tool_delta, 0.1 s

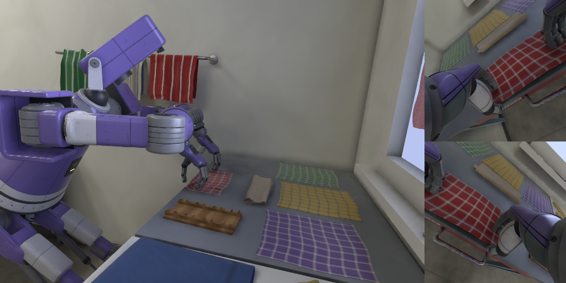R -51 353 935, -15 99 4, 95 15 -26, 40, tips 15 20 124, 21 74 125, 4 74 125, -12 74 122. L -6 356 1116, -15 99 5, -95 -15 28, 41, tips 15 -19 124, 21 -75 125, 3 -75 125, -12 -75 121. Base. Camera 1157, 1 21 98, 100 -6 0

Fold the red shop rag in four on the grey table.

R496500482499500499501t500500500i500500501m500500500r500500500 L500499488502499507503t500500500i500499500m501499500r500500500 B500500500
